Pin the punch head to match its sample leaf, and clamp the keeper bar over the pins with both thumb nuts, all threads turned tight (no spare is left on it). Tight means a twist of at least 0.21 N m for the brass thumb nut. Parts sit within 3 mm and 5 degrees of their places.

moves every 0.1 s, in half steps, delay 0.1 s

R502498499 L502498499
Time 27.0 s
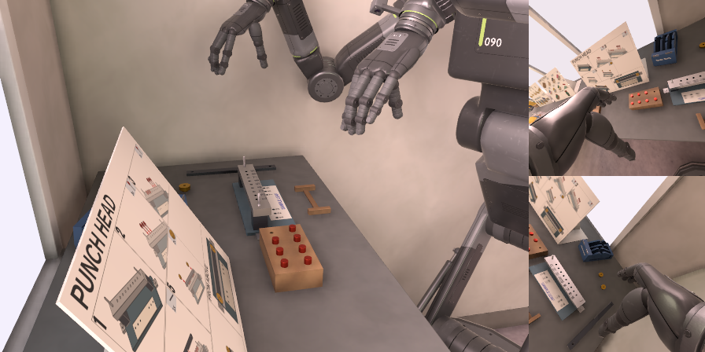C523 R487537510500600500418500442096t515488623i521606624m504606625r487607622l472604602e540553550 L545546430500600500582500558096t515512623i521394624m504394625r487393622l472396602e613501380

B503503500
B510509500
R503496497 B519518500
B529528501
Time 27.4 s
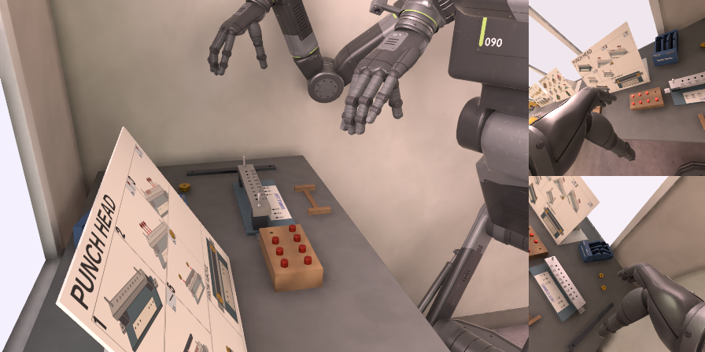C523 R487537506500600499418500442096t515488623i521606624m504606625r487607622l472604602e538553544 L544545426500600499582501558096t515512623i521394624m504394625r487393622l472396602e612501375

L500502487 B537536501
B543542501
B547545500
B548546500
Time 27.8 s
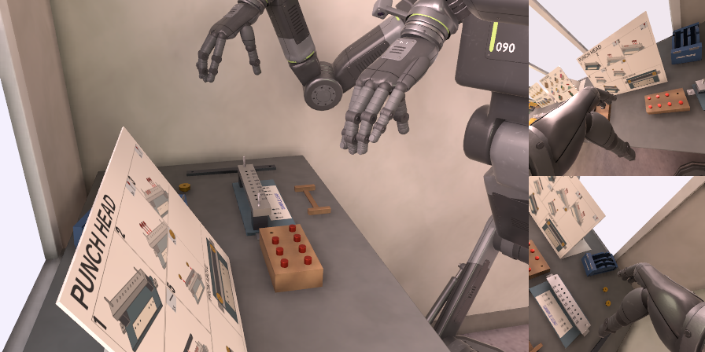C523 R482537481500600500419500442096t515488623i521606624m504606625r487607622l472604602e534553521 L540546401500600500581500558096t515512623i521394624m504394625r487393622l472396602e608501352

B548545501
B545543501
B539538501
B532531500
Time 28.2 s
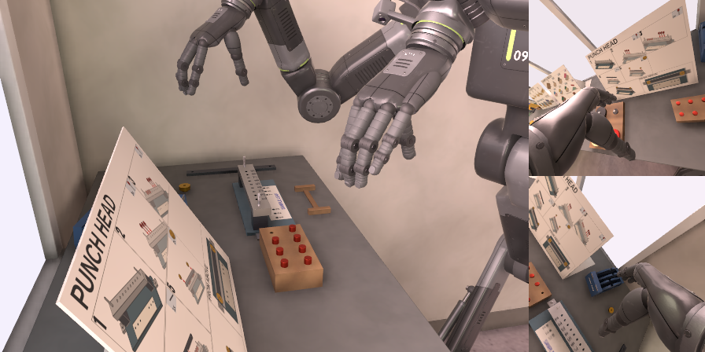C523 R477537456501600500419501442096t515488623i521606624m504606625r487607622l472604602e529553497 L535546376500600500581500558096t515512623i521394624m504394625r487393622l472396602e603501328

B524523500
B513513500
hold
hold
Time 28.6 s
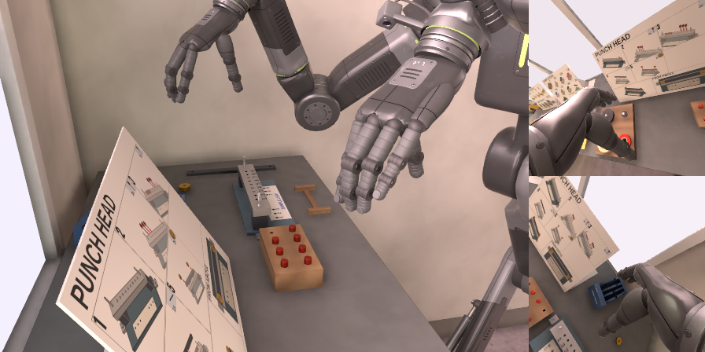C523 R476537446500600500419500442096t515488623i521606624m504606625r487607622l472604602e528553488 L534546367500600500581500558096t515512623i521394624m504394625r487393622l472396602e602501318

hold
hold
hold
hold
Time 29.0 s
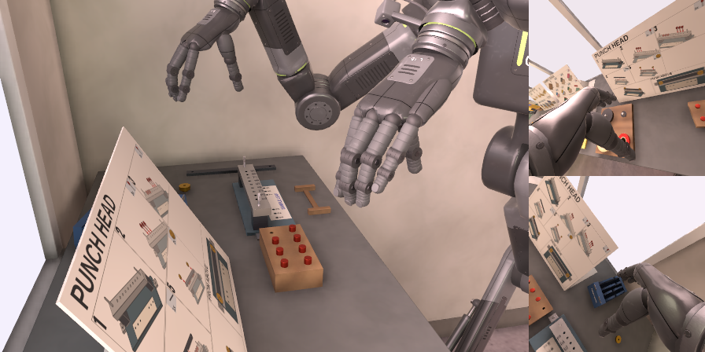C523 R476537448500600500419500442096t515488623i521606624m504606625r487607622l472604602e528553488 L534546369500600500581500558096t515512623i521394624m504394625r487393622l472396602e602501319

hold
hold
hold
Rm500499500
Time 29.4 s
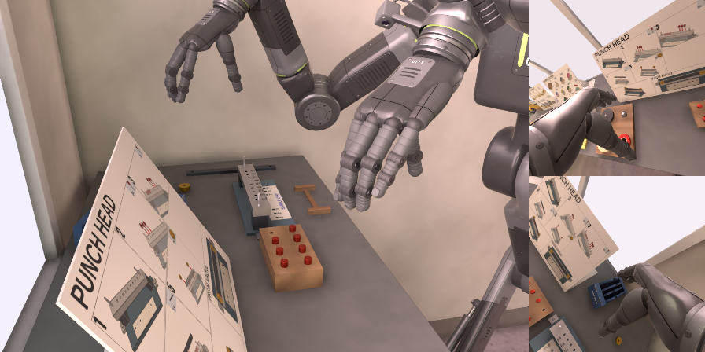C523 R476537447500600500419500442096t515488623i521606624m504606625r487607622l472604602e528553488 L534546368500600500581500558096t515512623i521394624m504394625r487393622l472396602e602501319

Ri498500500m500488501r500494501l500499500
Ri496500500m500457488r500467498l502482507
R503496497i495500500m502443464r502439474l505451500 L503498497
Rm502458455r502447453l507438474
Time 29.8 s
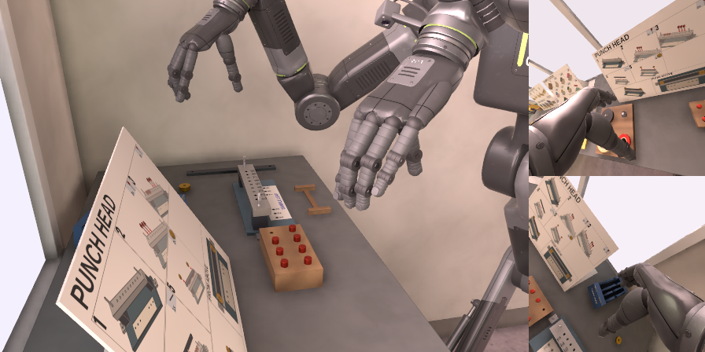C523 R476537447500600500419500442080t515488623i517606624m504561611r486567616l473580609e528553488 L534546368500600500581500558096t515512623i521394624m504394625r487393622l472396602e602501319

Ri498500500m502482467r504472453l505458452
Rl503486463
Rm500498493r500499492l500502484
Rm500500496r500500498l500501496
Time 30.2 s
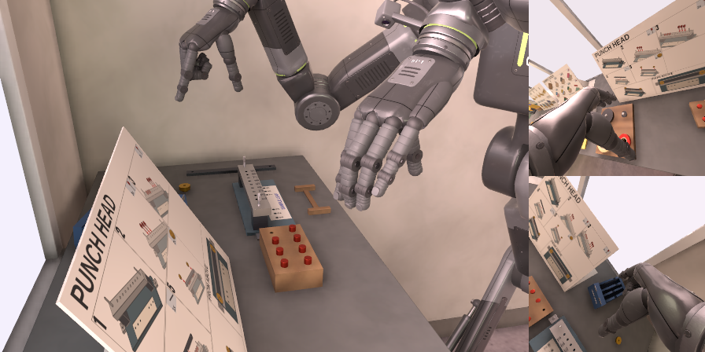C523 R476537447500600500419500442071t515488623i515605624m506543577r490539570l478538563e528553488 L534546368500600500581500558096t515512623i521394624m504394625r487393622l472396602e602501319

R509504498t500505501i500495501r500501496l501501496 L514498494
R518518495t500510502i500490502e514510523 L536498483
R530530490t500512501i500489501e524514538 L554498472
R537534488t500511499i500487495e529514550 L563498469
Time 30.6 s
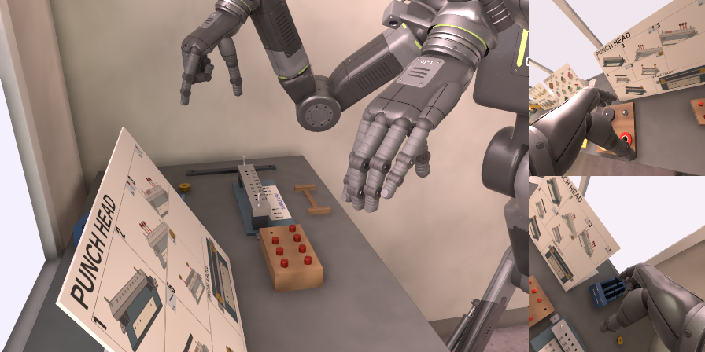C523 R478540447500600500419500442057t515497625i515596626m506544575r490540566l479539559e530554491 L538546366500600500581500558096t515512623i521394624m504394625r487393622l472396602e606501315

R539536487t500510494i500489491e530514546 L553498474
R537538488t500511487i500489484e530510548
R535540487t501511484i501489487e530508548 L510498495
R534538489t501510488i501490492e530504548
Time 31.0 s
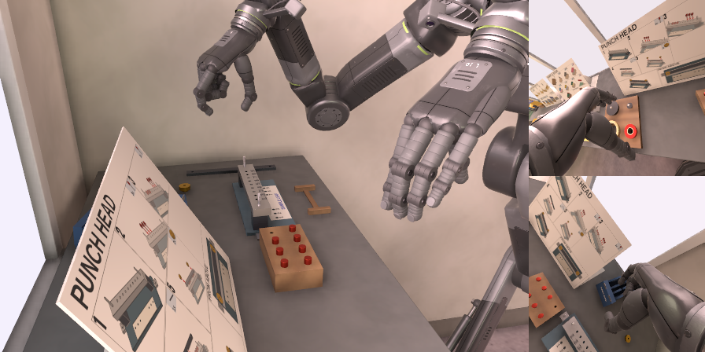C523 R485547444500600500419500442033t516513613i516578610m506544575r490540566l479539559e535556500 L545546362500600500581500558096t515512623i521394624m504394625r487393622l472396602e611501312

R535538487t501512494i501490498e528500546
R537536488t501510498i501495500e528498546
R537536486t500503499i501495500e528500539
R537538486 L504500499
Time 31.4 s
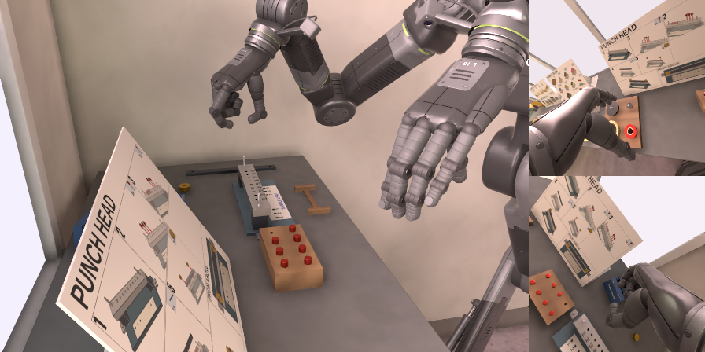C523 R491555442500600500419500442017t517524607i517569608m506544575r490540566l479539559e541556508 L545546362500600500581500558096t515512623i521394624m504394625r487393622l472396602e611501312

R535536487t500499500
R537538488t500503500
R537538488
R537538488t500500499i500498500
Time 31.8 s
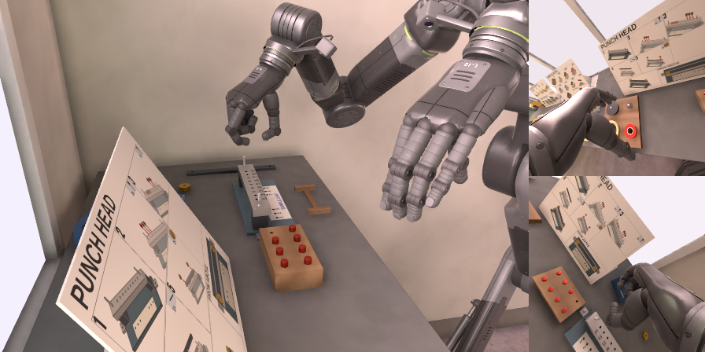C523 R497562440500600500419500442015t517525606i518567608m506544575r490540566l479539559e546560510 L545546362500600500581500558096t515512623i521394624m504394625r487393622l472396602e611501312

R535538487t500503499i500494498m500500498r500500498l500500499
R535538487t500499500i500499500m500500499r500500499l500499500
R535538487t500504500i500497499m500500499r500500499l500500499 L502498499
R535538487t500501501i499503501m500500501r500500501l500500501
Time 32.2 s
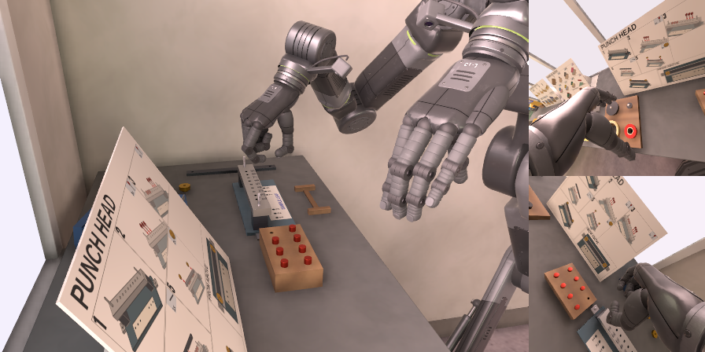C523 R503570438500600500419500442012t517526606i518564607m506543573r490540565l479539559e553564511 L545546362500600500581500558096t515512623i521394624m504394625r487393622l472396602e611501312

R532540489500498500500
R530544490
R526544491i500501500
R524546490
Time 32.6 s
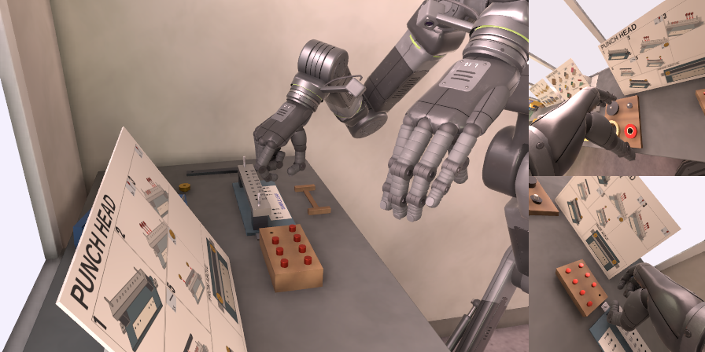C523 R509578436500600500419500441012t517527607i517567608m506543574r490540566l479539560e559567512 L545546362500600500581500558096t515512623i521394624m504394625r487393622l472396602e611501312

R519546491
R516550494
R514550496
R511550497
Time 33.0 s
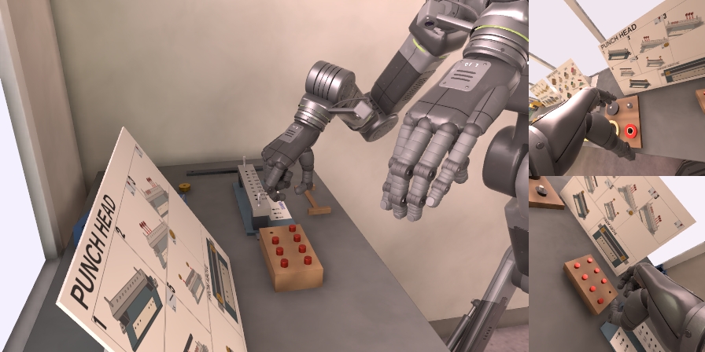C523 R512588435500600500419500441012t517527607i517567608m506543574r490540566l479539560e566569513 L545546362500600500581500558096t515512623i521394624m504394625r487393622l472396602e611501312

R507548498
R505548497
R503540497
R502524499
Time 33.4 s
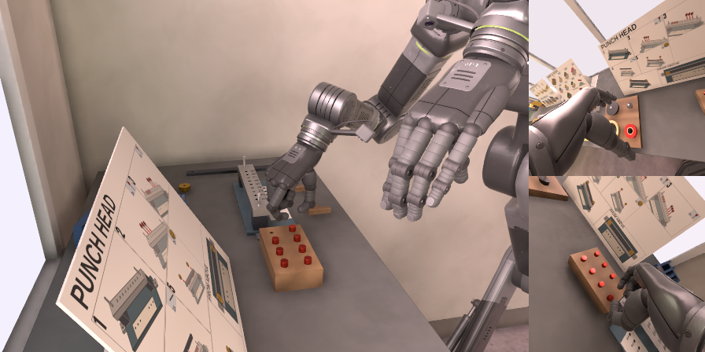C523 R512597435500600500419500441012t517527607i517567608m506543574r490540566l479539560e571570513 L545546362500600500581500558096t515512623i521394624m504394625r487393622l472396602e611501312

hold
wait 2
R501500498
hold
L503498497
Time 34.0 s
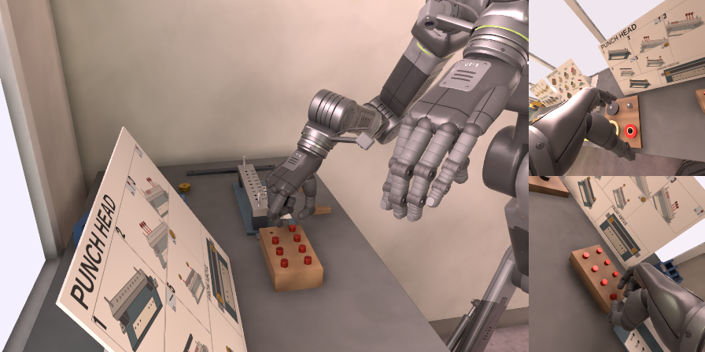C523 R512598435500600500419500441012t517527607i517567608m506543574r490540566l479539560e572570513 L545546362500600500581500558096t515512623i521394624m504394625r487393622l472396602e611501312

hold
hold
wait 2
R500502500
R500506500
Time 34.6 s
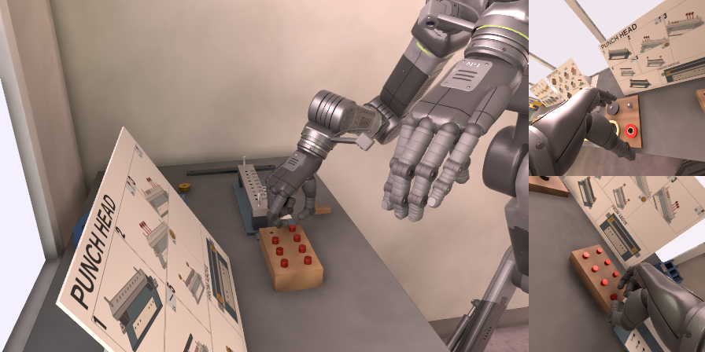C523 R512598434500600500419500441012t517527607i517567608m506543574r490540566l479539560e572570513 L545546362500600500581500558096t515512623i521394624m504394625r487393622l472396602e611501311

R498510499
R499512498
R501512498499500502500
R502512499
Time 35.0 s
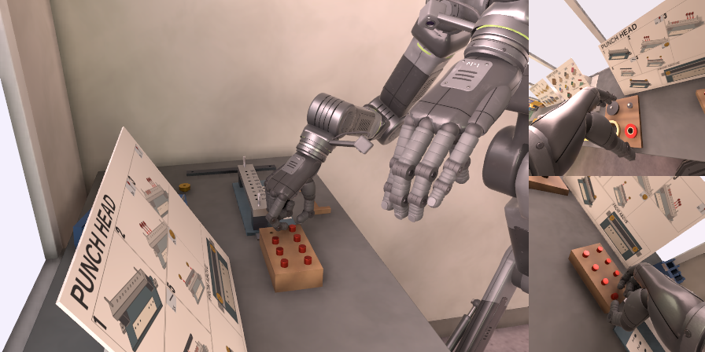C523 R512600434500600500419500441012t517527607i517567608m506543574r490540566l479539560e572571513 L545546362500600500581500558096t515512623i521394624m504394625r487393622l472396602e611501311

R502512501
R500510500
R501508498
R501498498
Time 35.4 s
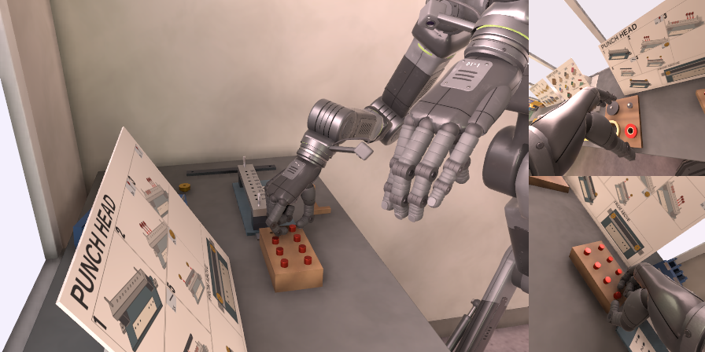C523 R512602434499600499419499441012t517527606i517567607m506543574r490540566l479539560e573571513 L545546362500600500581500558096t515512623i521394624m504394625r487393622l472396602e611501311

hold
Rt501499500
hold
hold
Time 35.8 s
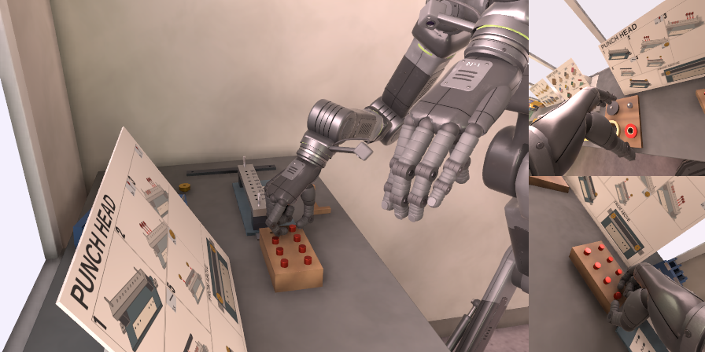C523 R512602434500600500419499441013t517527606i517567607m506543574r490540566l479539560e573571513 L545546362500600500581500558096t515512623i521394624m504394625r487393622l472396602e611501311

R502498501
Rt500502500i500499500
Rt500505500i500495500
hold
R501496498i501495500
Rt500502500i501495500
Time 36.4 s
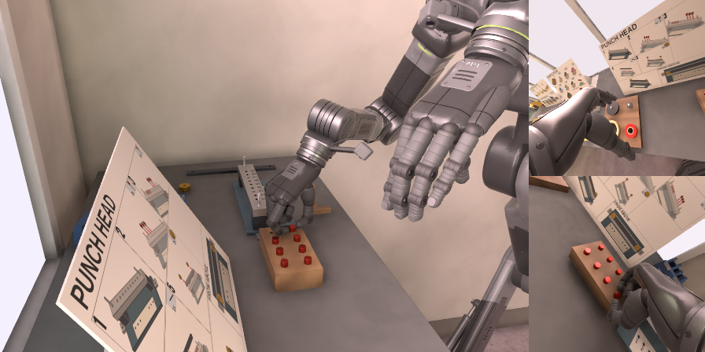C523 R512602435500600500419499441007t518531606i518563608m506543574r490540566l479539560e573571513 L545546362500600500581500558096t515512623i521394624m504394625r487393622l472396602e611501311

Ri501495500
R502498499t500502500i500495500
Rt500503500i500495500
Rt500500499i500499499
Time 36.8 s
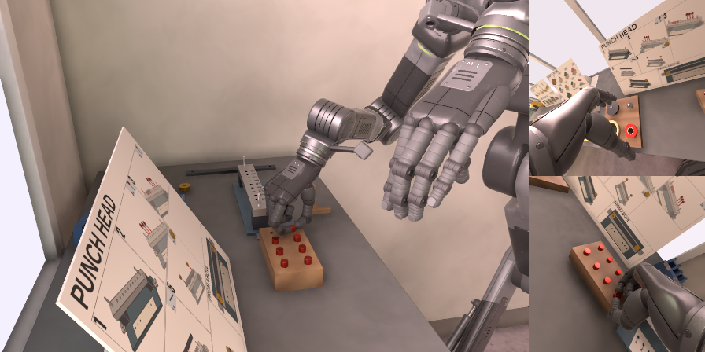C523 R512602434500600500419499441002t517533607i518557608m506543574r490540566l479539560e573571513 L545546362500600500581500558096t515512623i521394624m504394625r487393622l472396602e611501311

Rt501504497i501496497m500500498r500500498l500500498
Rt501508496i502492495m500500497r500500497
Rt501509496i502492495m500500497r500500497l501500497
Rt501510496i502490495m500500497r500500497
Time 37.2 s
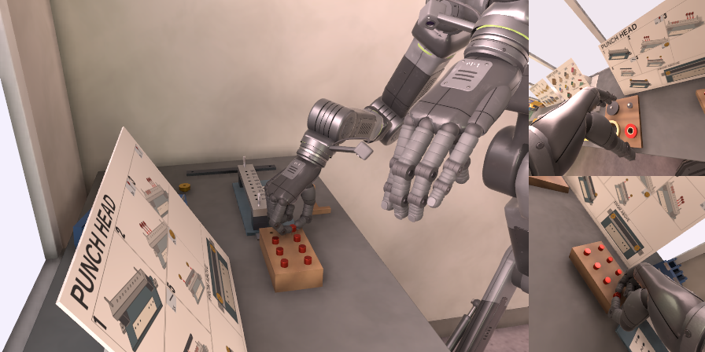C523 R512602434500600500419499441001t518534606i519557608m506543571r490540564l479539557e573571513 L545546362500600500581500558096t515512623i521394624m504394625r487393622l472396602e611501311

Rm500500497r500500497l501501498
Rm500500497r500500497l501501498
Rm500500497r500500497l500500498
Rm500500497l500500498
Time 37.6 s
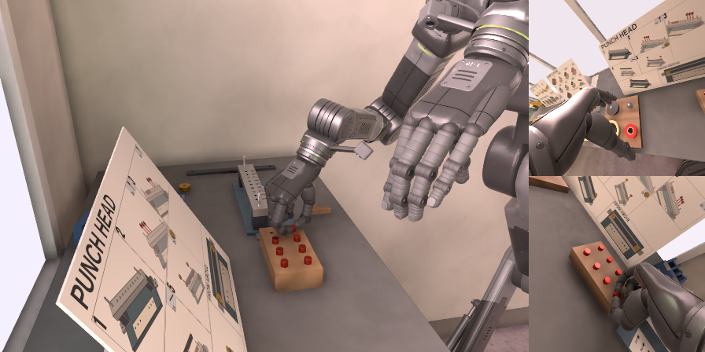C523 R512602434499600500419499441001t518534606i521557608m506543567r490540560l479540554e573571513 L545546362500600500581500558096t515512623i521394624m504394625r487393622l472396602e611501311

Rm500500497r500501497l500500498
hold
R502486499m500501498l500501498
R502468499
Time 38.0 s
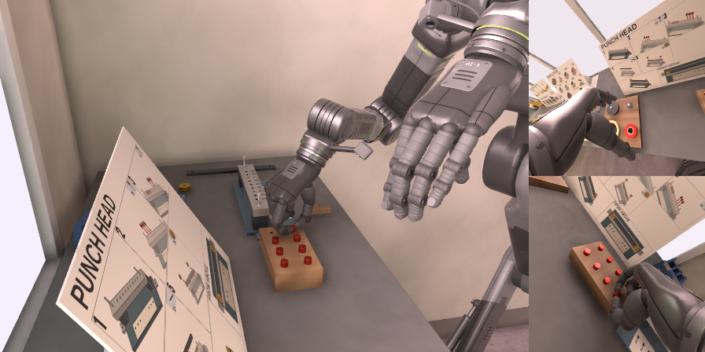C523 R512602434500600500419500441001t518534606i521557608m506544564r490541557l479540552e573571513 L545546362500600500581500558096t515512623i521394624m504394625r487393622l472396602e611501311

R501450498i500489494m500501498r500501499
R502444501
R500432500
R499420504500502500500r499501499l500501499
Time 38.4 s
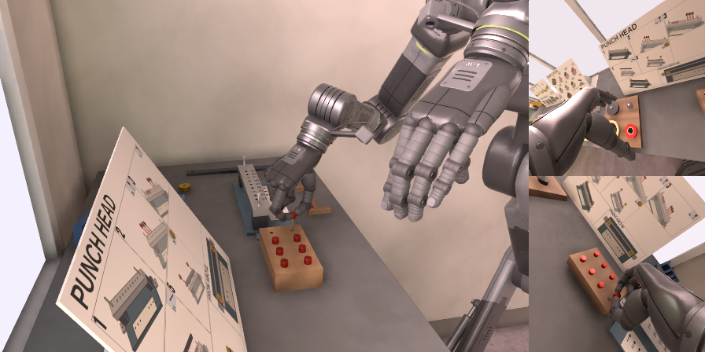C523 R512592434500600499419499441001t518534606i519557609m506545562r490542557l478541551e569570513 L545546362500600500581500558096t515512623i521394624m504394625r487393622l472396602e611501311

R486418519500512500500
R472428538502522499500
R456452558502532499500
R446474570500538500500
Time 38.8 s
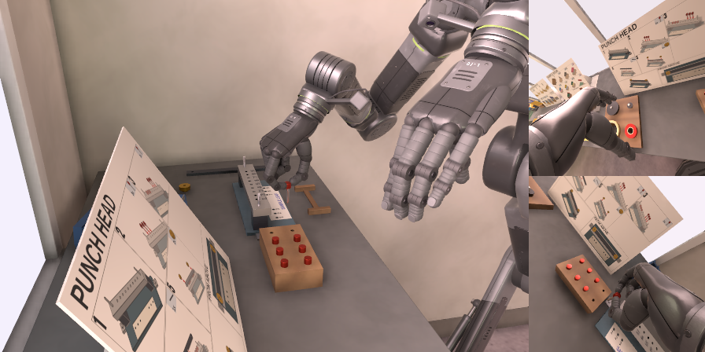C523 R507579440500600500413500451001t518534606i519557609m506545562r490542556l478542550e562567513 L545546362500600500581500558096t515512623i521394624m504394625r487393622l472396602e611501311

R445494575500540500500
R445498575500540500500
R455514562502534501500
R466532546502526501500
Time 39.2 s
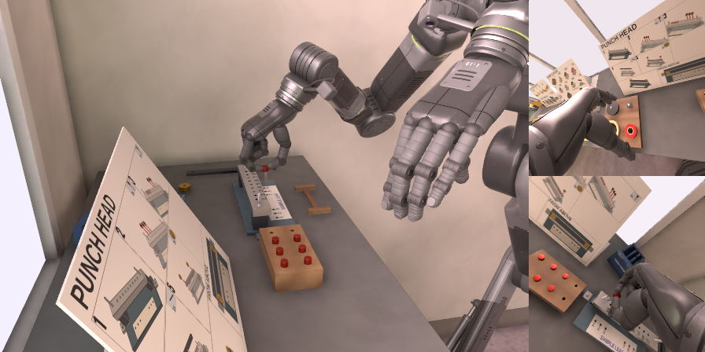C523 R497579454500600500403500474001t518534606i519557609m506545562r490542556l478542550e564567515 L545546362500600500581500558096t515512623i521394624m504394625r487393622l472396602e611501311

R483548524502516501500
R493548510
R501536502
hold
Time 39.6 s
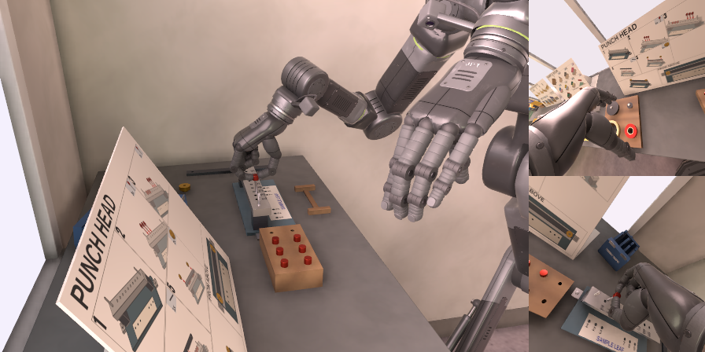C523 R494587458500600500402500481001t518534606i519557609m506545562r490542556l478542550e569568515 L545546362500600500581500558096t515512623i521394624m504394625r487393622l472396602e611501311

hold
hold
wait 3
R501496496
R501494496
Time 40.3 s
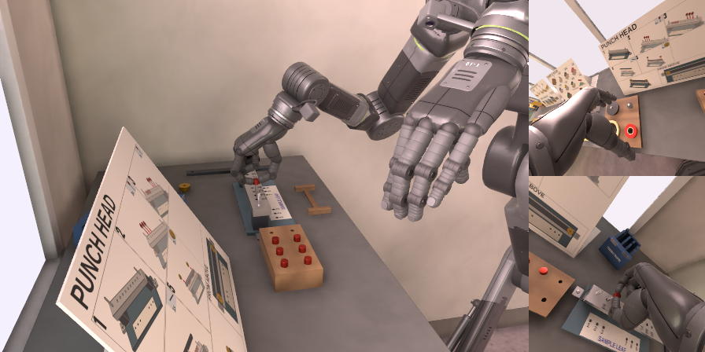C523 R494588458500600500402500481001t518534606i519557609m506545562r490542556l478542550e569569515 L545546362500600500581500558096t515512623i521394624m504394625r487393622l472396602e611501311

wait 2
R502498499
hold
R502500499
R502502499
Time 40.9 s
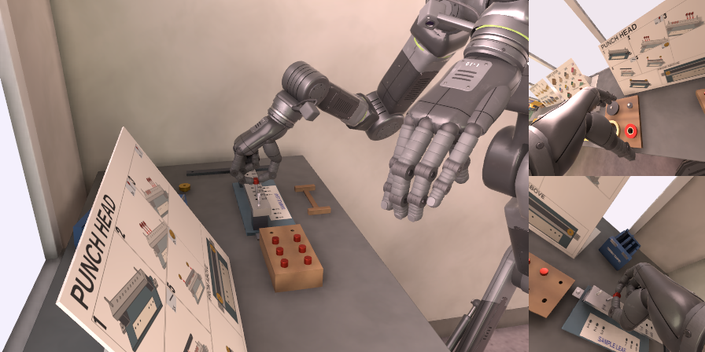C523 R494588458500600500402500481001t518534606i519557609m506545562r490542556l478542550e569569515 L545546362500600500581500558096t515512623i521394624m504394625r487393622l472396602e611501311

R502506499
R500506500
R500504500
R500502500
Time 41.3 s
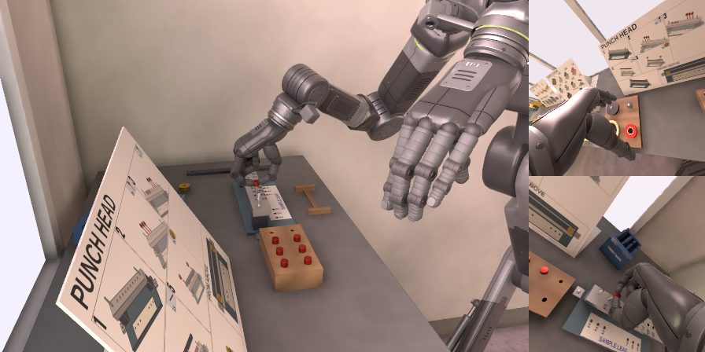C523 R494589458500600500402500481001t518534606i519557609m506545562r490542556l478542550e570569515 L545546362500600500581500558096t515512623i521394624m504394625r487393622l472396602e611501311

R501502498
R502504499
R502506499
R502508499t501509496i502489492r500501500
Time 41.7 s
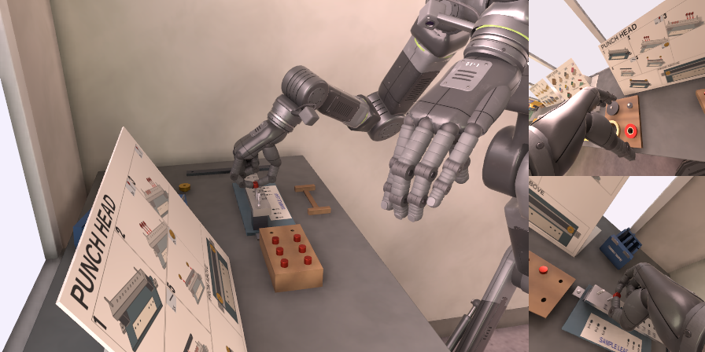C523 R494590458500600500402500481001t518534606i519557609m506545562r490542556l478542550e570569515 L545546362500600500581500558096t515512623i521394624m504394625r487393622l472396602e611501311

R502510499
R502510499
R502512499t501508496i502490493
R502510499t501505498i502493495
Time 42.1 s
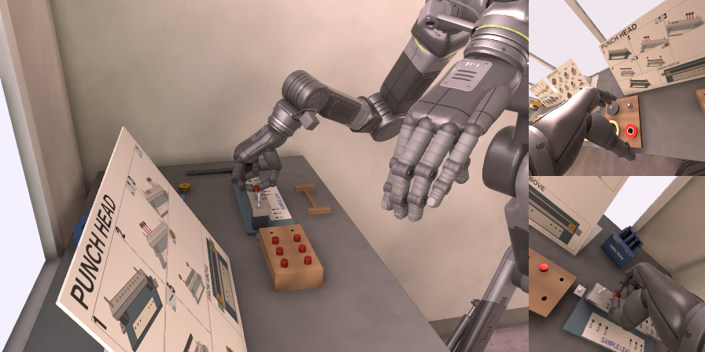C523 R494592458500600500402500481002t518534606i518557608m506545562r490543556l478542550e571569515 L545546362500600500581500558096t515512623i521394624m504394625r487393622l472396602e611501311

R502512499t500503499i501494496
R502510499
R502512499
R502510499
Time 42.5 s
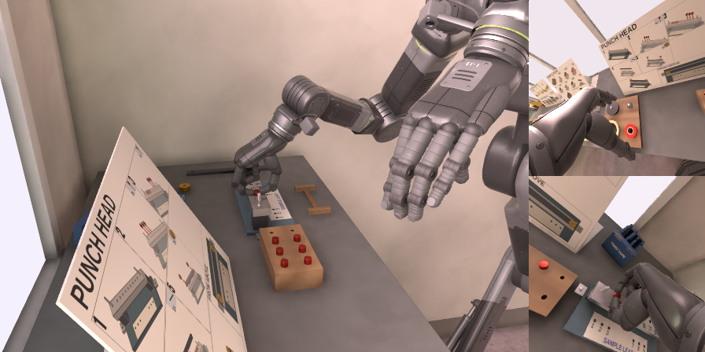C523 R495595458500600500402500481002t518533607i518557608m506545562r490543556l478542550e573570515 L545546362500600500581500558096t515512623i521394624m504394625r487393622l472396602e611501311

R502512499
R502508499
hold
R502500499
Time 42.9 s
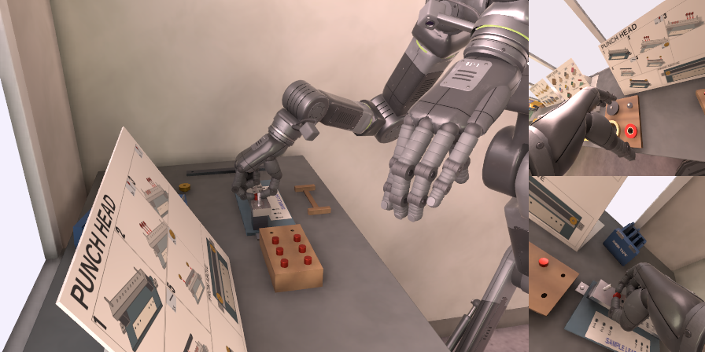C523 R495597458500600500402500481002t518533607i518557608m506545562r490543556l478542550e574570515 L545546362500600500581500558096t515512623i521394624m504394625r487393622l472396602e611501311

hold
hold
R502496499t500503499i501496498
R502492499t500501499i500498499
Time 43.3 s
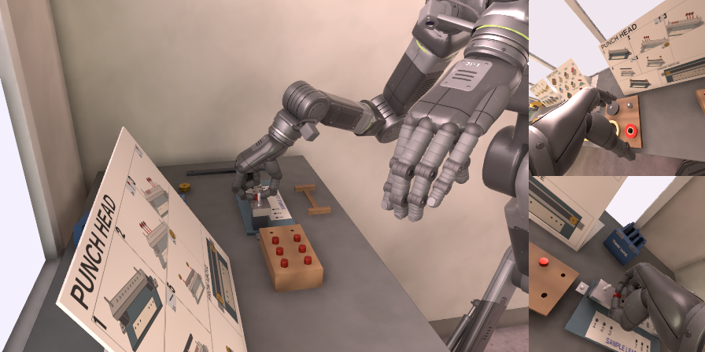C523 R495597458500600500402500481002t518533607i518557608m506545562r490543556l478542550e574570515 L545546362500600500581500558096t515512623i521394624m504394625r487393622l472396602e611501311

R504470495500498500500t500499500i500501500
R503450488500496500500
R508442467499488502500t500498500i500502499
R515452442500480500500t500497501i500502500
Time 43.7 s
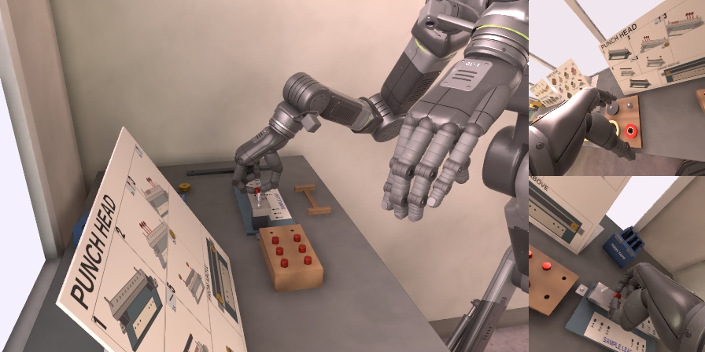C523 R495590456500600500402500478004t518532607i518558608m506545562r490543556l478542550e570569515 L545546362500600500581500558096t515512623i521394624m504394625r487393622l472396602e611501311

R526472412500468500500t500493500i499508500m500499505r500499502l500499501
R531486393500460500500t500496500m500498507r500498506l501498505
R532498384500458500500m500499509r500499504l501497505
R531502388498460499500t500500499m500500506r500497504l501499505
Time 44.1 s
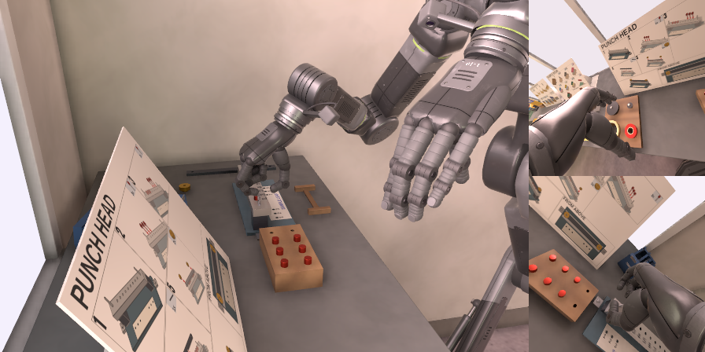C523 R500587438499600500410500457012t518527607i517566608m506543570r490541560l479540555e562570508 L545546362500600500581500558096t515512623i521394624m504394625r487393622l472396602e611501311

R527522408498466499500m500501504r500498504l500500503
R522542431498474499500l500500503
R513556462
R506556485m500500501r500501502
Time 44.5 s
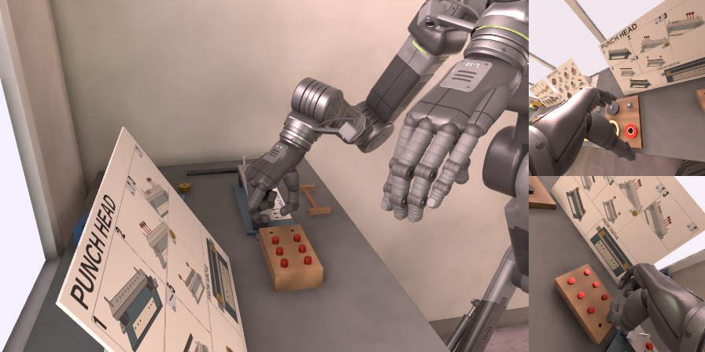C523 R504593424500600500419500441013t518527606i517567608m506544573r490539564l478539558e560572502 L545546362500600500581500558096t515512623i521394624m504394625r487393622l472396602e611501311

R503538497l501500501
R502516501500500500500
hold
hold
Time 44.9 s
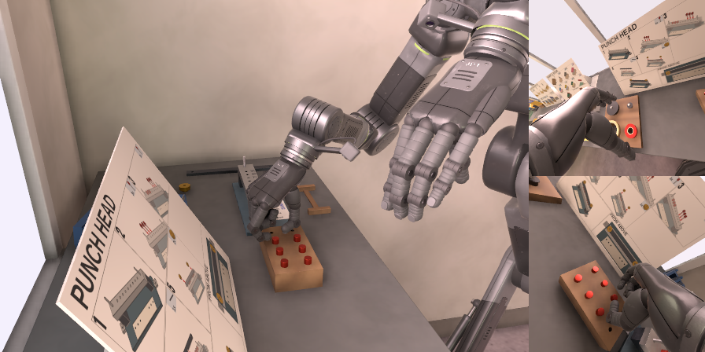C523 R504598423500600500419500441013t518527606i517567608m506543574r490540566l479539559e562573502 L545546362500600500581500558096t515512623i521394624m504394625r487393622l472396602e611501311

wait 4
R500498500
hold
hold
R502508501t500505500i501495500
R499516502
R501520502i501495500
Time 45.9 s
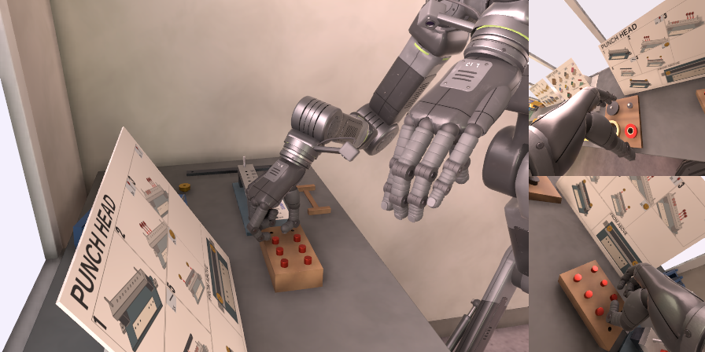C523 R504599424500600500419500441009t518529606i518564608m506543574r490540566l479539559e563573503 L545546362500600500581500558096t515512623i521394624m504394625r487393622l472396602e611501311

R500514500t500502500i500495500
R502508499i500495500
Rt500502500i500495500
Rt500503500i501495500
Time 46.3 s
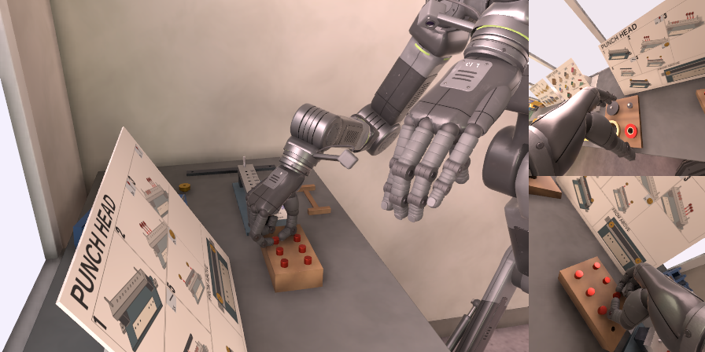C523 R504602424500600500419500441003t518532606i518558608m506544574r490540566l479539559e564573503 L545546362500600500581500558096t515512623i521394624m504394625r487393622l472396602e611501311

Rt500501500i500498499
Rt500504497i501495496m500500498r500500498l500500498
Rt501508495i502492494m500500497r500500497
Rt501509495i502491494m500500497r500500497l501500497
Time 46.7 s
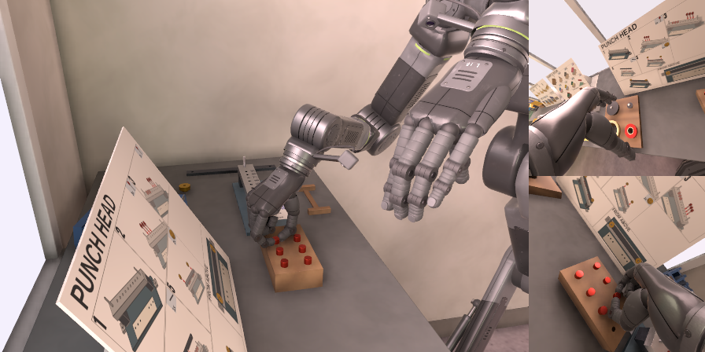C523 R504602424500600500419500441001t518534606i518557608m506544573r490540565l479539558e564573503 L545546362500600500581500558096t515512623i521394624m504394625r487393622l472396602e611501311

R502494501t501509496i502489495m500500497r500500497
R502480501m500500497r500500497l501500498
R502462501i501489494m500500497r500500497l500500498
R502450499m500500497r500500497l500500498
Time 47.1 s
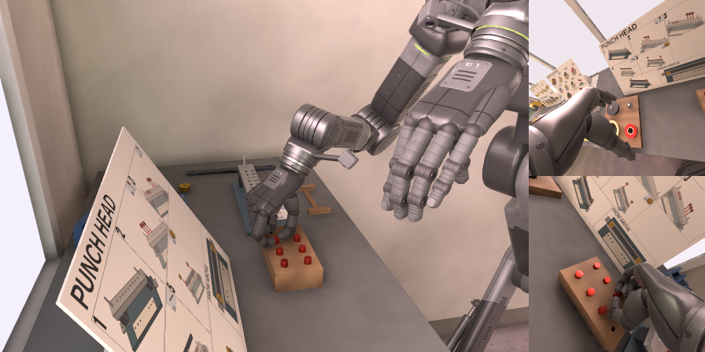C523 R504601424500600500419500441001t518534606i520557609m506544569r490540561l479539555e563573503 L545546362500600500581500558096t515512623i521394624m504394625r487393622l472396602e611501311

R502444499
R502432501m500500497r500501498l500501498
R498422506500502500500
R495420524500508500500
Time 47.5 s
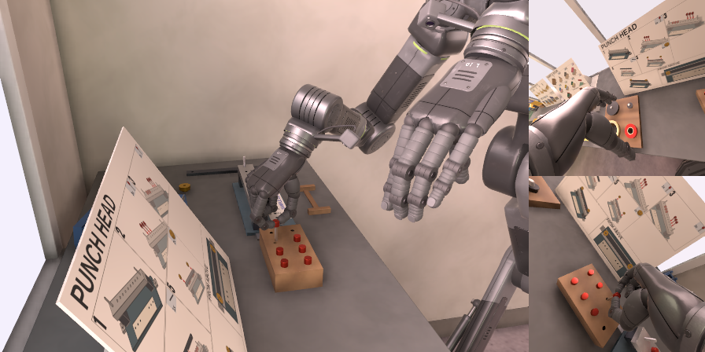C523 R504590424500600500419500441001t518534606i518557609m506544565r490540558l479540553e558571502 L545546362500600500581500558096t515512623i521394624m504394625r487393622l472396602e611501311

R488428547500514500500m500501498r500501498l500501499
R483452574500524500500
R477476593500530500500
R472492609500536500500r499502499l500501499
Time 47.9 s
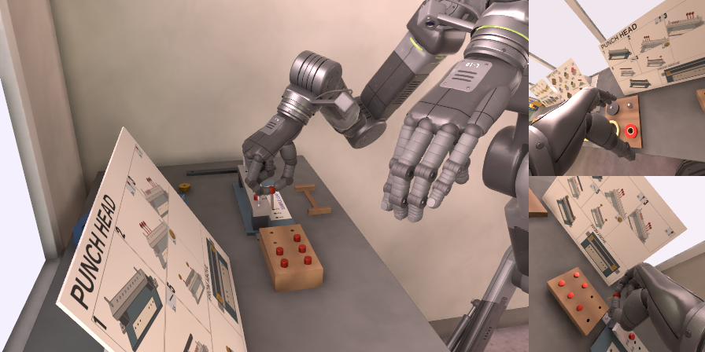C523 R501578433500600499413499450002t518534606i518557609m506545563r490541556l478541552e557568507 L545546362500600500581500558096t515512623i521394624m504394625r487393622l472396602e611501311

R471496612500536500500
R474498605502534501500
R477502591502530501500
R483520572502524501500
